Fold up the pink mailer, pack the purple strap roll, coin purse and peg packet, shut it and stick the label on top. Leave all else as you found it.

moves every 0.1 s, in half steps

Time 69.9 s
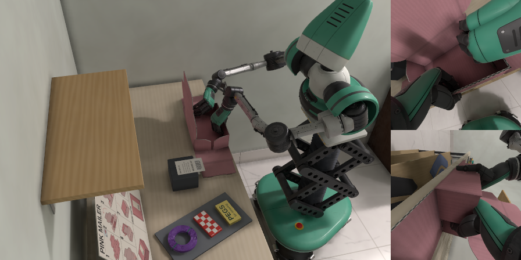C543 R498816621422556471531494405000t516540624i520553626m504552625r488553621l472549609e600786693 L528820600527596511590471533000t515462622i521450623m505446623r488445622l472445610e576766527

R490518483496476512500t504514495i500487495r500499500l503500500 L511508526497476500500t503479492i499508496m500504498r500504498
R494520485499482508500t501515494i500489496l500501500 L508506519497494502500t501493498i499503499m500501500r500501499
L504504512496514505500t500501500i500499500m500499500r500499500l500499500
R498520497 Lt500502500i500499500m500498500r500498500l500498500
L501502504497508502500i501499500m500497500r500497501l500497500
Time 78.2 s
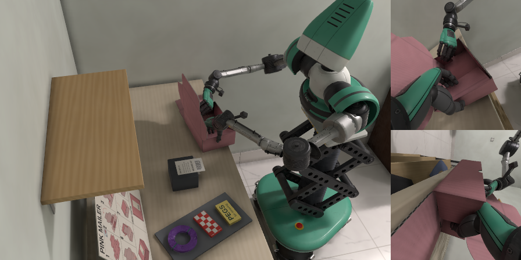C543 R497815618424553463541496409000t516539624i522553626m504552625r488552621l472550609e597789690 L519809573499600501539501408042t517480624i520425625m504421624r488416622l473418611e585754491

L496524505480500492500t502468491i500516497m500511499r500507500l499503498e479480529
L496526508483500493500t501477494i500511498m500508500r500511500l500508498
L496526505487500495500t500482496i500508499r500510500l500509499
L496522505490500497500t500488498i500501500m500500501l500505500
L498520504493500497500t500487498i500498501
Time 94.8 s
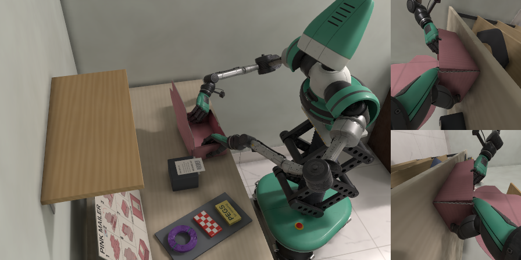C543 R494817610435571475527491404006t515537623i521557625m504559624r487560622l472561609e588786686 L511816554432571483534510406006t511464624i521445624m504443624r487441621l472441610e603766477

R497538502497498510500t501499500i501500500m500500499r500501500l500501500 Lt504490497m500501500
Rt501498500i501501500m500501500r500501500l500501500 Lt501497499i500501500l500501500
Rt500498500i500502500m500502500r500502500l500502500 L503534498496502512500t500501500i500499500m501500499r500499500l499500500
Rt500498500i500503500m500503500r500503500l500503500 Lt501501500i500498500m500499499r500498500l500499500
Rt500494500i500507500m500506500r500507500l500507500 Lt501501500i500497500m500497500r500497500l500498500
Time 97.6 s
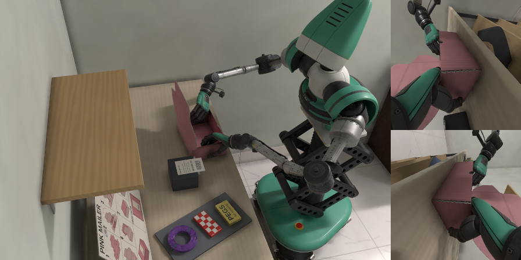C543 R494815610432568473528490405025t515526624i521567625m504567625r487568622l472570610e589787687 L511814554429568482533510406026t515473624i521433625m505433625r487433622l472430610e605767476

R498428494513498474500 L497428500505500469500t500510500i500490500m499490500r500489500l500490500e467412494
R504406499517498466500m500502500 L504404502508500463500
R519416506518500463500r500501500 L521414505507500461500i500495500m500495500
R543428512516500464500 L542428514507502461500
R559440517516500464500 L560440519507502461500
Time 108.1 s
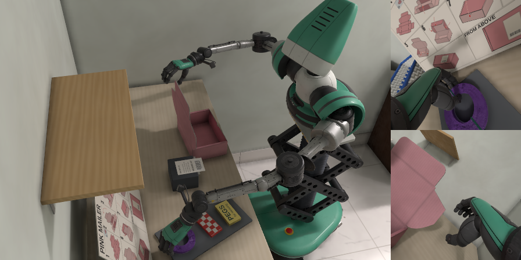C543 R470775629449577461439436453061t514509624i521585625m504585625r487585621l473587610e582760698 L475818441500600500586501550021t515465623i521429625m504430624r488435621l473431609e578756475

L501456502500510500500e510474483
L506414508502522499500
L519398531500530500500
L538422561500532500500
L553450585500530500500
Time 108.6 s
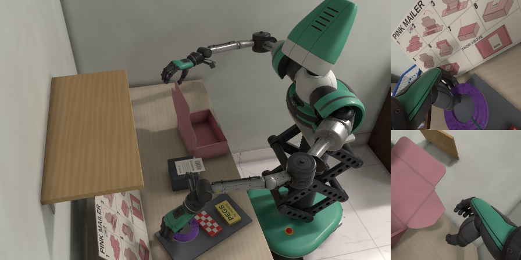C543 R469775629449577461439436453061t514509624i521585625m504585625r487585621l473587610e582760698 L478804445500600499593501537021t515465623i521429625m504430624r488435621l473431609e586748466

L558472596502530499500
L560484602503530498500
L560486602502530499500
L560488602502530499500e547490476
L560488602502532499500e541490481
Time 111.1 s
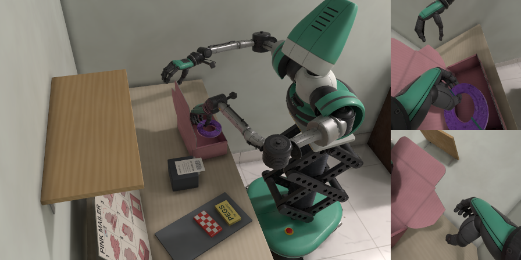C543 R469775629449577461439436453061t514509624i521585625m504585625r487585621l473587610e582760698 L505792579501600500556499417021t515465623i521430625m504430624r488435621l473431609e566747490

L468550579501520502500
L477582553501510502500
L487606524
L495610506
L500586497
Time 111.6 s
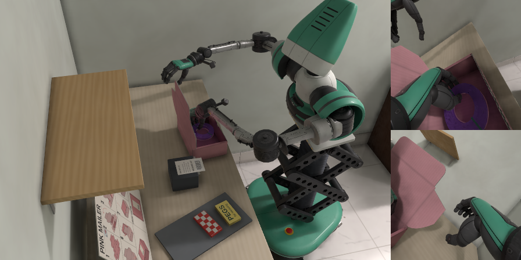C543 R469775629449577461439436453061t514509624i521585625m504585625r487585621l473587610e582760698 L500812592501600500548500412021t515465623i521430625m504430624r488435621l473431609e562758504

L500554497e504520502
L500522497
Lt503492498i499509498m500502500
hold
hold
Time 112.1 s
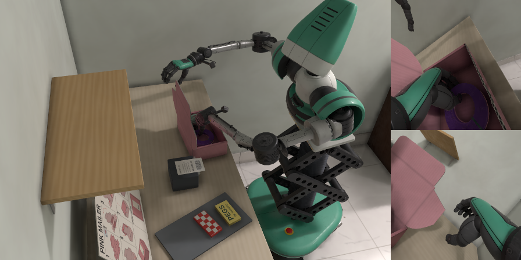C543 R469775629449577461439436453061t514509624i521585625m504585625r487585621l473587610e582760698 L500819591500600500548500412021t516466624i521430625m504430624r488435621l473431609e562760504

L500500500t502490497r500501500l500501500
hold
Lt501495499i500505499m500501500
L500498500t499500500i500501500m500499500r500499500l500499500
Lt500501500i500499500r500498500l500498500
Lt500502500i500498500m500498500r500497500l500497500
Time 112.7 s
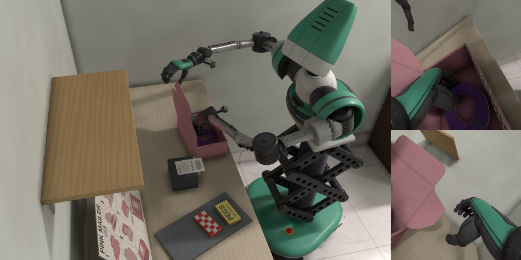C543 R469775629449577461439436453061t514509624i521585625m504585625r487585621l473587610e582760698 L500819591500600500548500412024t515468624i521429625m504429625r488434621l473431609e562760505

Lt500502500i500498500m500497500r500497500l500497500
Lt500503500i500497500m500497500r500496500l500497500
Lt500510500i500495500m500495500r500493500l500494500
Lt500510500i500497500m500497500r500493500
Lt500509500i500499500m500500501
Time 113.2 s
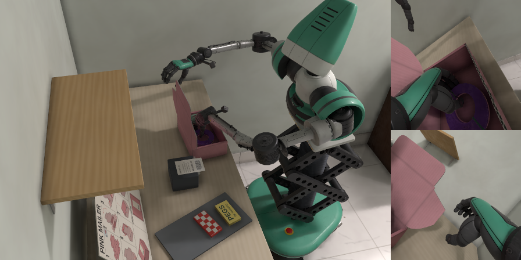C543 R469775629449577461439436453061t514509624i521585625m504585625r487585621l473587610e582760698 L500819591500600500548500412039t515477624i521424625m503424625r488426621l473424609e562760505

Li500502500
hold
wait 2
L500498500
L500486500
L500466500
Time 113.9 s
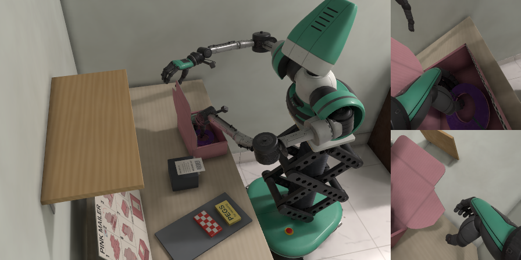C543 R469775629449577461439436453061t514509624i521585625m504585625r487585621l473587610e582760698 L500819591500600500548500412040t515480624i521426625m504426626r488425621l473423609e562760504

L500438500500492500500t500506500i500494500m500494499r500495500l500494500
L502410499500478500500t500512500i500489500m500488499r500489500l500489500
L505394489500466500500t500514500i500486500m500486500r500486500l500488500e499436471
L512396469500462500500
L524422441499462498500t500506500
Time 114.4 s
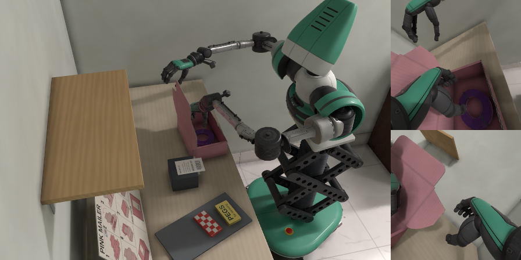C543 R469775629449577461439436453061t514509624i521585625m504585625r487585621l473587610e582760698 L500800590500600500562501421063t515492624i521414625m503414625r488413622l472411609e562748499

L535456414499460498500
L539484396499460498500l500499500
L540496391499462498500e554488410
L543500391499462498500l500499500e561490413
L543502391499462498500l500499500e564492420
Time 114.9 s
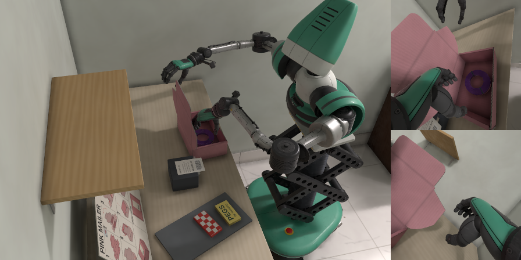C543 R469775629449577461439436453061t514509624i521585625m504585625r487585621l473587610e582760698 L510791565499600500586501449070t515496624i521411625m503411625r488410621l472409609e574743477

L543502391499462498500e568496427
L543502391499462498500e575496430
L542502389499460498500
L542504389499460498500
L531504388499462498500
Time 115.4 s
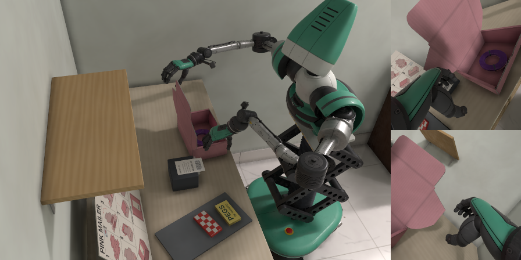C543 R469775629449577461439436453061t514509624i521585625m504585625r487585621l473587610e582760698 L521792537499600501598501482070t515496624i521411625m503411625r488410621l473409609e593743461

L515508386499462498500
L497512385499462498500e562498473
L483516387499462498500e549496480
L475516388499462498500
L470518389499460498500
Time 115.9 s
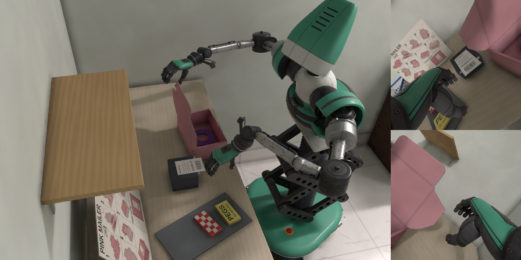C543 R470776629449577461439436453061t514509624i521585625m504585625r487585621l473587610e582760698 L521795509500600500599500515070t515496624i521411625m503411625r488410621l473409609e608743454

L467514391499460498500
L469516390500462500500
L469516390498462501500
L470516389498462501500
L469516390497462500500e494498502
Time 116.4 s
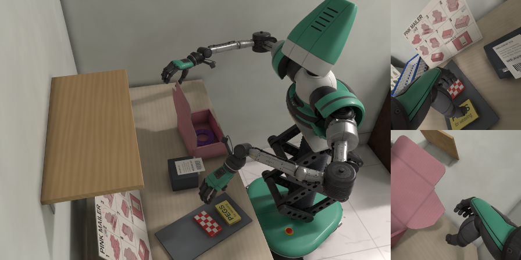C543 R470775629449577461439436453061t514509624i521585625m504585625r487585621l473587610e582760698 L513799481500600500588500547070t515496624i521411625m503411625r488410621l473409609e611745453

L469516390498460501500e488498504
L476512414498468501500
L489508456
L497500490
hold
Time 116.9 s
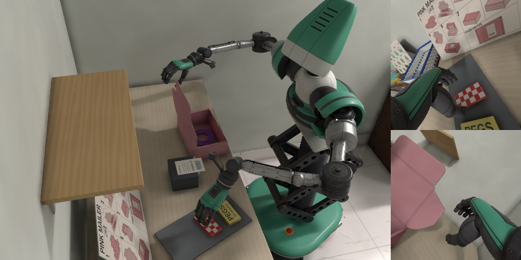C543 R469775629449577461439436453061t514509624i521585625m504585625r487585621l473587610e582760698 L508801464500600500577500564070t515496624i521411625m503411625r488410621l473409609e609745453

hold
hold
hold
L496530501500506500500
L491558501500510500500
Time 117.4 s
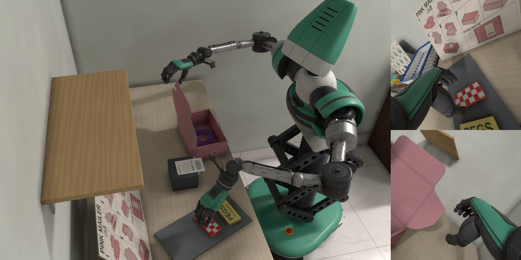C543 R469775629449577461439436453061t514509624i521585625m504585625r487585621l473587610e582760698 L508803464500600500578500563070t515496624i521411625m503411625r488410621l473409609e609745454

L494576502
L496570501500504500500
L500554500
L500534500
L500516500
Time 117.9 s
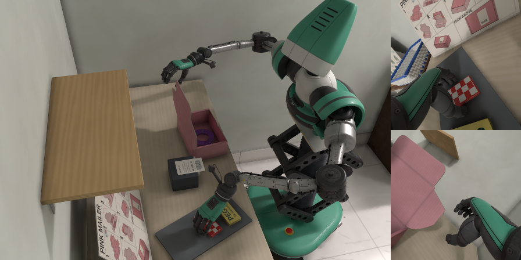C543 R469775629449577461439436453061t514509624i521585625m504585625r487585621l473587610e582760698 L507818464500600500580500560070t515496624i521411625m503411625r488410621l473409609e607750455

hold
L503504500m501499500
hold
hold
Lt500494500i500506500m500505500r500505500l500505500
Ll500505500
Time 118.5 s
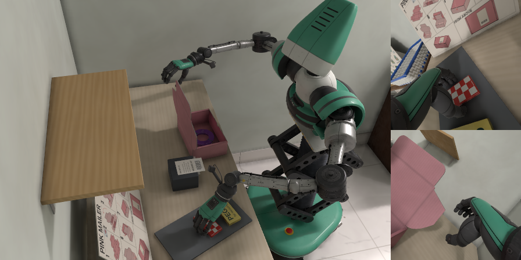C543 R470775629449577461439436453061t514509624i521585625m504585625r487585621l473587610e582760698 L507818464500600499580501560070t515496624i521411625m504411625r488410621l473410609e607750455

Lt500494500r500505500l500503500
Lt500494500i500505500m500505500r500505500l499499499
Lt500494500i500506500m500505500r500505500l499497498
Lr500505500
Lt500495500i500505500m500505500r500505500l499492498
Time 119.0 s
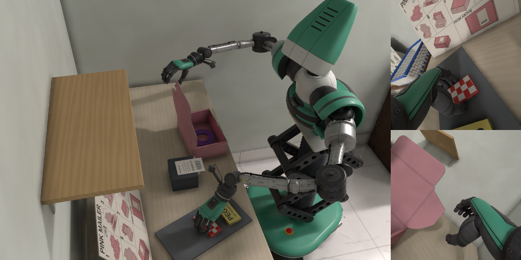C543 R470775629449577461439436453061t514509624i521585625m504585625r487585621l473587610e582760698 L507818464500600500580501560055t515488624i521418625m504419625r488419621l474417611e607750455

Lt500501500i500505500r500505500
Li500505500m500499500r499500500
Li500505500r500499500
Li500505500
Lt500495500i500502500m500501500r500501500
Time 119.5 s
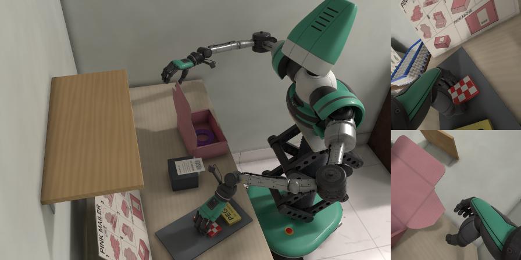C543 R470775629449577461439436453061t514509624i521585625m504585625r487585621l473587610e582760698 L507818464499600500580501560055t515490624i521420625m504419625r488421622l472410609e607750455

Lt500488500i500504500m500504500
Lt501482498i500508499m500506499r500502500
Lt501482498i500509499r500502500l500501500
Lt501482498i500511499m500505500r500503500
hold
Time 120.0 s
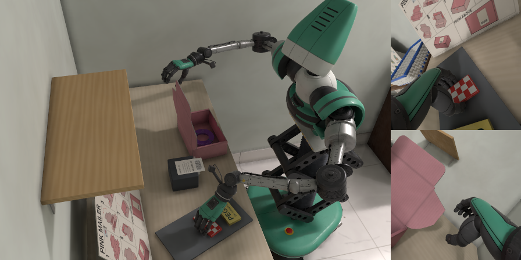C543 R470775629449577461439436453061t514509624i521585625m504585625r487585621l473587610e582760698 L507818464500600500580501560051t516487624i521420625m504420625r487421622l473411609e607750455

Ll500502500
Lm500505499
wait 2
L501458502502502499500r500503499l500501500e505480497
L503416508502506499500
L511398536500508500500
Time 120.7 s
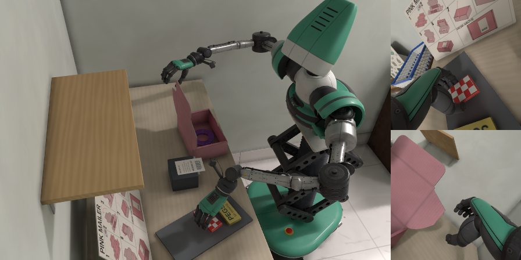C543 R469775629449577461439436453061t514509624i521585625m504585625r487585621l473587610e582760698 L507811465500600500581500559051t516487625i521421625m504421625r487422621l473414609e608747454

L523420570500508500500t500482497l500501500
L528446595500508500500
L531468606499508498500
L534480613499508498500e476492507
L534482613502508499500l500501500
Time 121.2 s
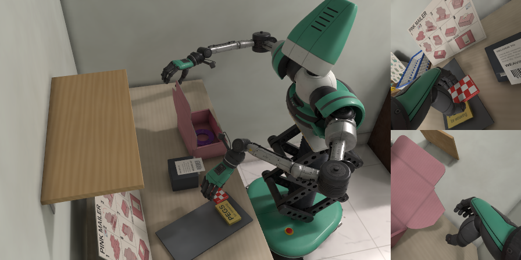C543 R469775629449577461439436453061t514509624i521585625m504585625r487585621l473587610e582760698 L515797490500600499585501552051t516487624i521421625m504421625r487422621l473415609e607744454

L534482613502508499500
L534482613502508499500
L534482613500508500500
L531484613500508500500t499482497l500501500e442494529
L522486614502510499500e431492541
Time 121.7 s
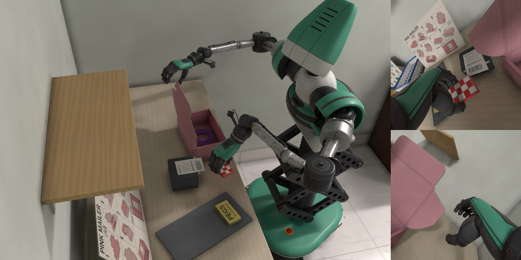C543 R469775629449577461439436453061t514509624i521585625m504585625r487585621l473587610e582760698 L522793519499600500589501546051t515487624i521421625m504421625r487422621l473416609e596744459

L509488616500510497500e419494555
L492492616499508498500e413498567
L476496615500508500500e412500577
L467498612501508502500e420500584
L464498611502508499500e428502588
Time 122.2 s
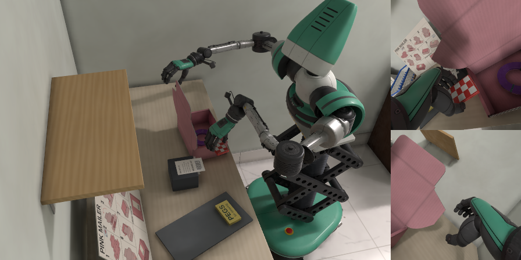C543 R469776629449577461439436453061t514509624i521585625m504585625r487585621l473587610e582760698 L519792545500600500592500540051t515487624i521421626m504421625r487422621l473417609e575743476

L461498611500508500500e437500594
L461500611501508502500e445502595
L461502611501508502500e453502600
L462508608501508502500e462506598
L465532596501508502500e472514591
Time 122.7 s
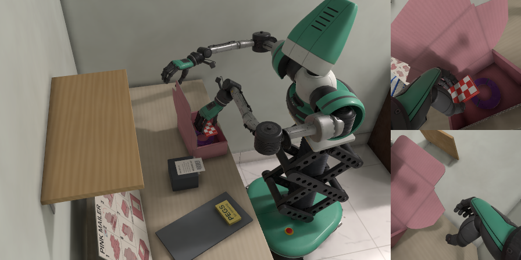C543 R469775629449577461439436453061t514509624i521585625m504585625r487585621l473587610e582760698 L508793575500600500594500533051t515487624i521421626m504421625r487422621l473417609e561743501

L471562577
L482592544
L493604515
L499586498
L500554497e504520502
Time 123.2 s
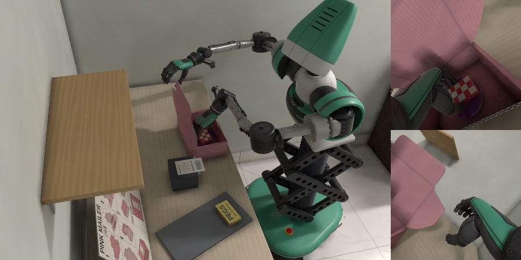C543 R469775629449577461439436453061t514509624i521585625m504585625r487585621l473587610e582760698 L505812584500600500595500532051t515487624i521421626m504421625r487422621l473417609e559753512

L502524499
hold
hold
hold
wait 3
L502496499
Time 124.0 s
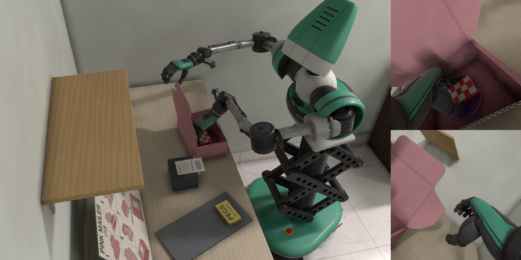C543 R469775629449577461439436453061t514509624i521585625m504585625r487585621l473587610e582760698 L505815583500600500595500532051t515487624i521421626m504421625r487422621l473417609e559754512

hold
Lt501482498i499510499r501502500l500501500
L500500500
hold
L500500500t500487498i500508499m500504499r500502500
Lt500496500i500503500m500501500r500501500
Lt500501500i500499500m500499500r500499500l500499500
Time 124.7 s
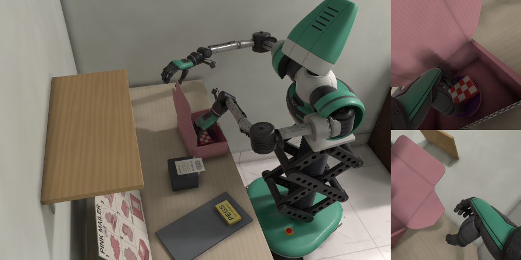C543 R469775629449577461439436453061t514509624i521585625m504585625r487585621l473587610e582760698 L505815583500600500595500532053t515488624i521420626m504421625r488421622l473418609e559754512

Lt500501500r500498500l500498500
Lt500501500i500498500m500498500r500497500l500497500
Lt500502500i500497500m500497500r500497500l500497500
Lt500505500i500494500m500494500r500493500l500495500
hold
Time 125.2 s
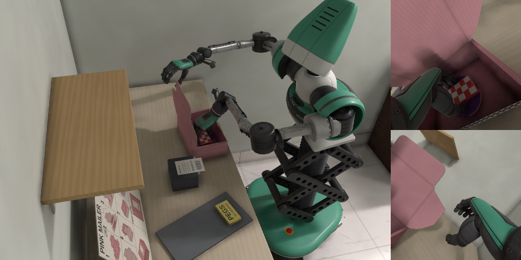C543 R469775629449577461439436453061t514509624i521585625m504585625r487585621l473587610e582760698 L505815583500600500595500532059t515491624i521416626m504417625r488417622l473413609e559754512

Lt500503500
hold
hold
L500498500
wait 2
L500494500
L500478500
L502454499t500502500i500497500m500497500r500497500l500497499
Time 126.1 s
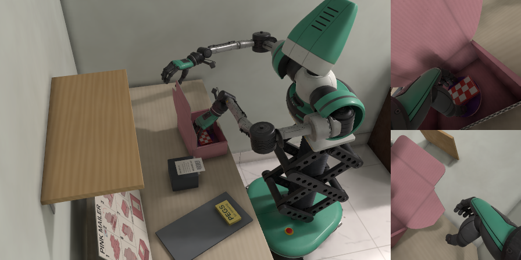C543 R469775629449577461439436453061t514509624i521585625m504585625r487585621l473587610e582760698 L505814583500600500595500532066t515494624i521413626m504414625r488413622l473411609e559753512

L502424499500498500500
L503404493500496500500t500502500m500497500e496456491
L510408469500496500500e501454470
L520428439499494498500
L531458412499494498500
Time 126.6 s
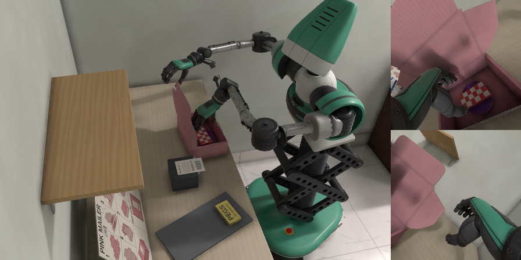C543 R469775629449577461439436453061t514509624i521585625m504585625r487585621l473587610e582760698 L507794578500600500594500535071t515496624i521410626m504410625r488410622l473408608e560744505

L537482400500494500500
L540498393500494500500e541496402
L538500395499494498500e548494405
L538500395499494498500e556496406
L538502395499494498500e562500412
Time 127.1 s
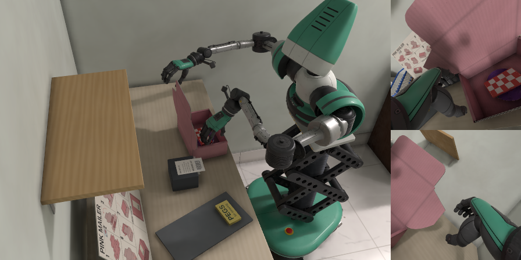C543 R469775629449577461439436453061t514509624i521585625m504585625r487585621l473587610e582760698 L516791552499600500592501540071t515496624i521410626m504410625r488410622l473408608e571743481

L537502393e572500415
L536502391499494498500e582500415
L531504392500494497500e586500424
L526508391500494500500e590500434
L516514391500494500500e592502442
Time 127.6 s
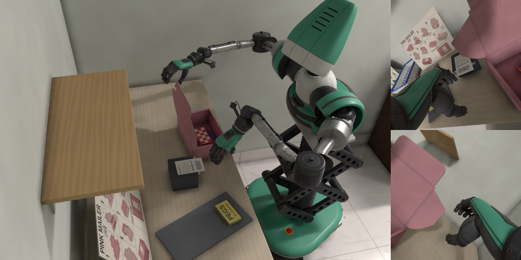C543 R470775629449577461439436453061t514509624i521585625m504585625r487585621l473587610e582760698 L525792525500600500590500544071t515496624i521410626m504410625r488410622l473408608e591743462

L510516390500494500500e591502452
L506520391499494498500
L506520391500494500500
L506520391500494500500
L506520391500494500500
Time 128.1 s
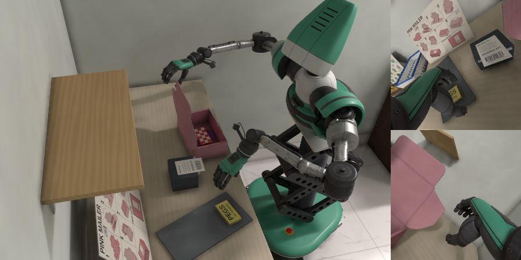C543 R469775629449577461439436453061t514509624i521585625m504585625r487585621l473587610e582760698 L527797497500600500588500548071t515496624i521410626m504410625r488410622l473408608e614744452

L506520391500494500500
L505518396500494500500
L503512432
hold
hold
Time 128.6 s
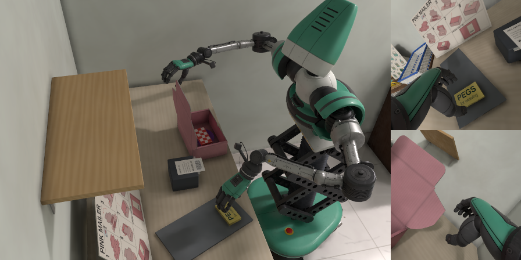C543 R470775629449577461439436453061t514509624i521585625m504585625r487585621l473587610e582760698 L528801477500600501586500551071t515496624i521410626m504410625r488410622l473408608e626744450

L500498503
hold
hold
L496528498500504500500
L492558496500508500500
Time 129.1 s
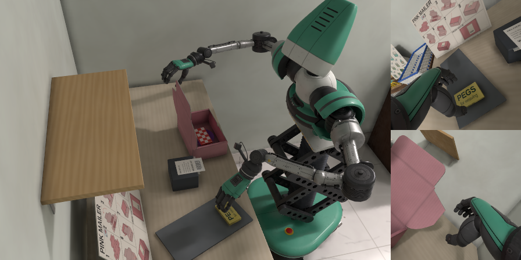C543 R470775629449577461439436453061t514509624i521585625m504585625r487585621l473587610e582760698 L528802477500600500586500551071t515496624i521410626m504410625r488410622l473408608e626745450

L495576496500508500500
L498570497e491508501
L502556499
L500534500
L501518502
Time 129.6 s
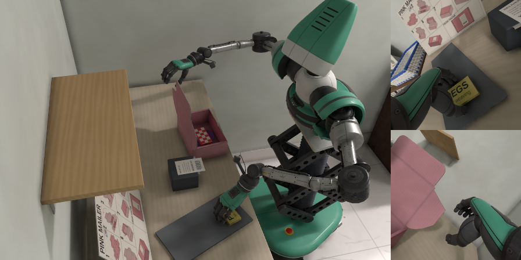C543 R470775629449577461439436453061t514509624i521585625m504585625r487585621l473587610e582760698 L527818477500600500588500548071t515496624i521410626m504410625r488410622l473408608e623747451

hold
hold
Lt500497500i500502500m500503500r500503500l500502501
Lt500495500i500504500m500505500r500505500l500505501
Lr500505500
Lt500496500i500504500m500505501r500505500l500505500
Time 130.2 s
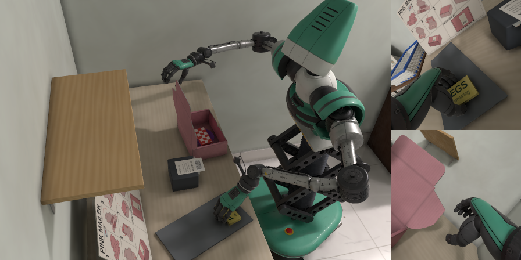C543 R469775629449577461439436453061t514509624i521585625m504585625r487585621l473587610e582760698 L527818476500600500588500548064t515492624i521413626m504413625r488414622l473412609e623747451

Lt500496500i500504500m500505500r500505500l499505500
Lt500496500i500504500m500505500r500505500l500505500
Lt500496500i500504500m500505500r500505500l500505500
Lt500496500i500504500m500505500r500505500l500505500
Lt500496500m500505500r500505500l500505500
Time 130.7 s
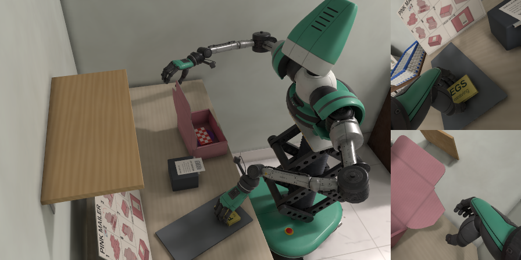C543 R469775629449577461439436453061t514509624i521585625m504585625r487585621l473587610e582760698 L527818476499600500588500548054t515487625i521417626m504419625r488421622l473420609e623747451

Lt500501500i500505500m500505500r499500500l500505500
Lm500499500r500499500l500505500
Li501505500m500499500l500505500
Li501505500l500505500
Ll500505500
